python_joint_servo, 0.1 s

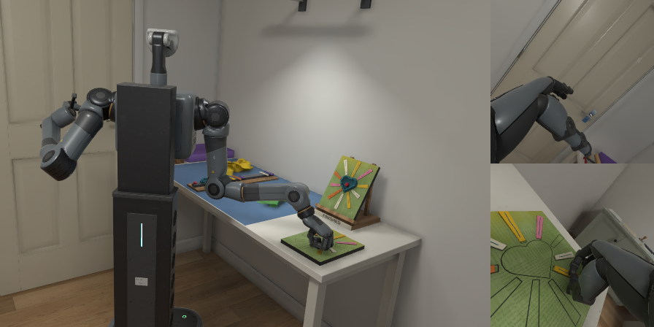R joints 2 -1 111 104 -8 -66 11, -147 -640 16, 0 -1 -100, -51 -86 1, 0, tips 17 39 105, 24 49 107, 6 44 71, -13 40 63. L joints -51 15 46 141 -95 22 -134, 365 424 379, 91 -40 -12, -41 -91 -10, 96, tips 17 13 122, 29 -106 124, 6 -107 125, -18 -107 121. Torso joints 681. Camera -1472 -352 683, 96 0 -27, 3 -100 8
right.servo_j([0.034, -0.013, 1.943, 1.815, -0.135, -1.144, 0.185])
right.gripper.move(0.000)
right.move_thumb(0.017, 0.039, 0.105)
right.move_index(0.024, 0.049, 0.107)
right.move_middle(0.006, 0.044, 0.071)
right.move_ring(-0.013, 0.040, 0.063)
left.servo_j([-0.886, 0.268, 0.808, 2.458, -1.652, 0.381, -2.331])
left.gripper.move(0.096)
left.move_thumb(0.017, 0.013, 0.122)
left.move_index(0.029, -0.106, 0.124)
left.move_middle(0.006, -0.107, 0.125)
left.move_ring(-0.018, -0.107, 0.121)
torso.move(0.681)

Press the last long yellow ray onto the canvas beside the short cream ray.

right.servo_j([0.033, -0.011, 1.940, 1.814, -0.138, -1.157, 0.184])
right.move_thumb(0.018, 0.044, 0.105)
right.move_index(0.024, 0.045, 0.105)
right.move_middle(0.006, 0.044, 0.068)
right.move_ring(-0.013, 0.040, 0.060)
left.servo_j([-0.888, 0.268, 0.812, 2.465, -1.658, 0.383, -2.322])
